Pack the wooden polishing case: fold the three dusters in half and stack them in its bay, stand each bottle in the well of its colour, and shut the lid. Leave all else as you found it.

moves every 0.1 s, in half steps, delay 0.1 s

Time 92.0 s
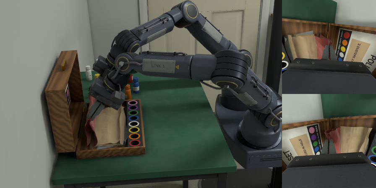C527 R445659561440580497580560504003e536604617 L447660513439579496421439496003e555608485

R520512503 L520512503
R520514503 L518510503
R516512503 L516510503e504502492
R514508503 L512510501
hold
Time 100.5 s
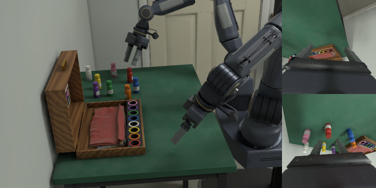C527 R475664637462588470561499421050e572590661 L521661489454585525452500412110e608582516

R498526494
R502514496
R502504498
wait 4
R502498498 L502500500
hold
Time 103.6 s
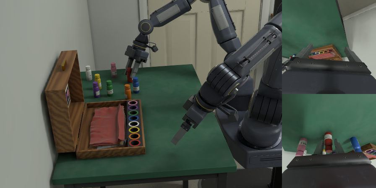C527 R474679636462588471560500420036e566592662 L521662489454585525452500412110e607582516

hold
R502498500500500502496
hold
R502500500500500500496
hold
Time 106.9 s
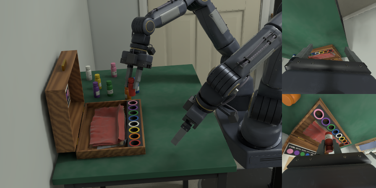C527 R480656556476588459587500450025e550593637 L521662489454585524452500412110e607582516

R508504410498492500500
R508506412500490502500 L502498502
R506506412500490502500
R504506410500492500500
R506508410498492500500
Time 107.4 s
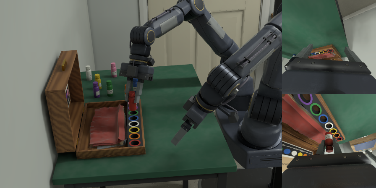C527 R481658531480588457591500458025e542599620 L521662489454585524452500412110e608582516

R506512412498492500500
R506514414500494500500
R506516420500496502500
R505522430498496502500
R502526454
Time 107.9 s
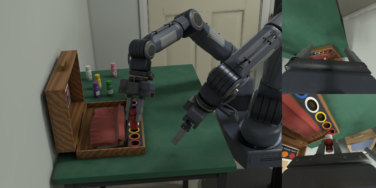C527 R483662508483588456593500463025e538609600 L521662489454585525452500412110e608582516

R503530474
R503526488
R502522494
R502512498
hold
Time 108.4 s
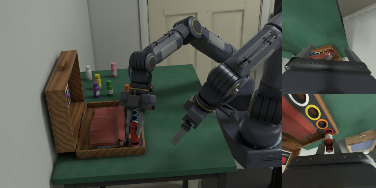C527 R483670502483588455593500464025e537614594 L521662489454585525452500412110e608582516

hold
hold
R502498502
hold
R502498504
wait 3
R502500502
R502504502
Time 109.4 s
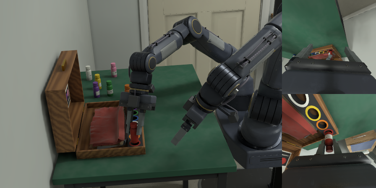C527 R483670502483588455593500464025e537614594 L521662489454585525452500412110e608582516

R502508502
R500510502
R500508502
R502506504
hold
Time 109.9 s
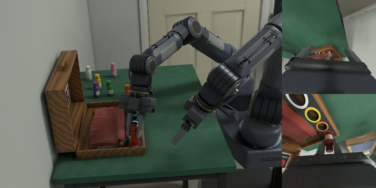C527 R483672502483588455593500464025e536615594 L521662489454585525452500412110e608582516

R502500502
hold
R502498502502500500500
hold
hold
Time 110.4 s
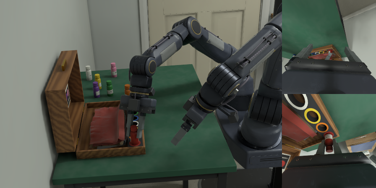C527 R483673502483588455593500464025e536615594 L521662489454585525452500412110e608582516

R502500502
R502504502
R502508502
R502508502
R502508502
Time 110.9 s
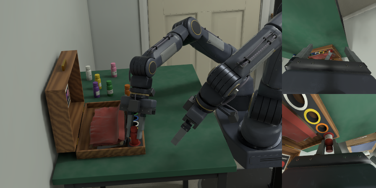C527 R483674502483588456593500464025e536615594 L521662489454585525452500412110e608582516

R500508502
R500508502
R502506502
hold
hold
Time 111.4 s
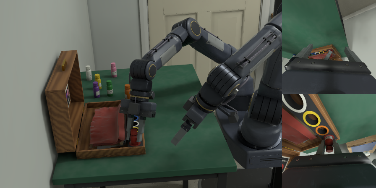C527 R483677502483588456593500464025e535615594 L521662489454585525452500412110e608582516

hold
R502498502500500500512
hold
hold
hold
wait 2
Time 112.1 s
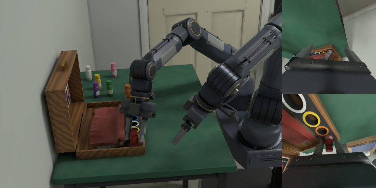C527 R483677502483588456593500464037e535616594 L521662489454585525452500412110e608582516

hold
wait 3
R504486504
R504470506500500500503
R506456510
R505452516498500500504
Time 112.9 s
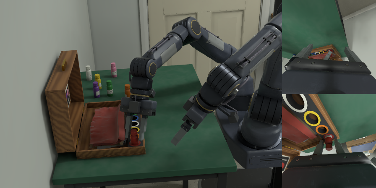C527 R483674503483588456593500464037e536614594 L521662489454585525452500412110e608582516

R502456536498502500500
R497466560500504500500e502468552
R494478578500508500500e503464566
R494484586500510500500
R494488592500510500500
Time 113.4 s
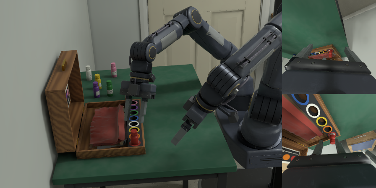C527 R483664514481588456592500461041e538606605 L521662489454585525452500412110e607581516

R494490592500510500503
R492492592500512500500
R492492592502512500500
R492494590502512500500
R492494590500512500500
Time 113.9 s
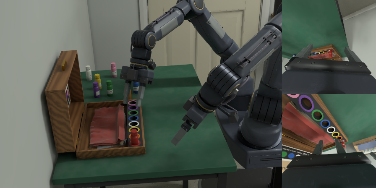C527 R480662539476588458587500451042e543597624 L521662489454585525452500412110e607581516

R492496592500512500500
R492496592500514500500
R492500590500514498500
R492502590500514500500
R490504588500516500500
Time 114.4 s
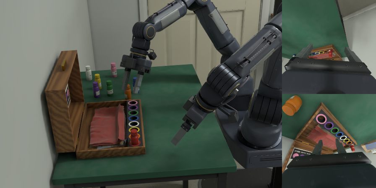C527 R478661564472588461580500441044e551593639 L521662489454585525452500412110e607581516

R490506588500518500500
R488510586502516500500
R488512584502516500500
R491520560500512500500
R494530536500506500500
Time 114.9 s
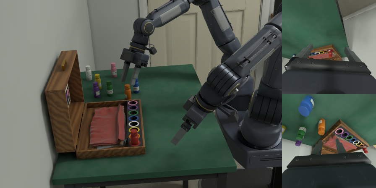C527 R474664587466588466571500429044e558591648 L521662489454585525452500412110e607581516

R497534516
R500536506
R500536502
R500536500
R502530500
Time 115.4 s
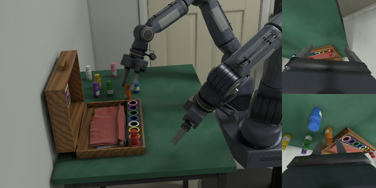C527 R473673592465588467569500427044e556592649 L521662489454585525452500412110e607581516

R502522502
R502512502
hold
hold
R502498500500502500496
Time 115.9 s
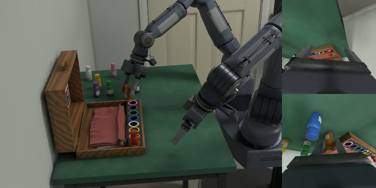C527 R473679592465588467569500427044e554593649 L521662489454585525452500412110e607581516

hold
R502498500500500500500
R502498500500500500496
hold
R502500500500500500496
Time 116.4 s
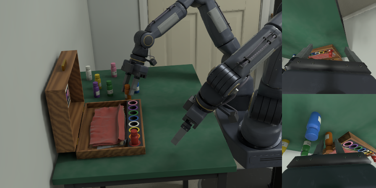C527 R473678592465588467568500427036e554593649 L521662489454585525452500412110e607581516

hold
R500498500500500500496
hold
R502498500500500500496
hold
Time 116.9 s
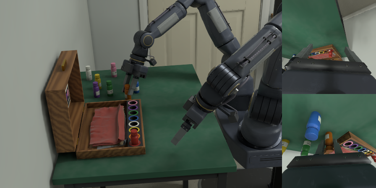C527 R473679592465588468568500427025e554593649 L521662489454585525452500412110e607581516

R502498502500500500496
hold
hold
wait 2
R502484500
R502466500
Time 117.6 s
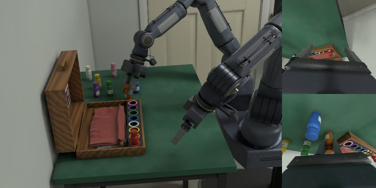C527 R473678592465588468568500427025e554593649 L521662489454585525452500412110e607581516

R502448500
R502440496500498500500
R507440478500494500500
R512450459500490500500
R513464437500486502500
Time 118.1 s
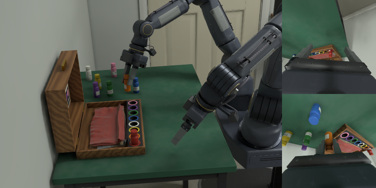C527 R474666590466588467569500428025e558591649 L521662489454585525452500412110e607581516

R514480423500484502500
R514492417500484500500
R514496417498484500500
R512500414498484500500
R512500416500486500500
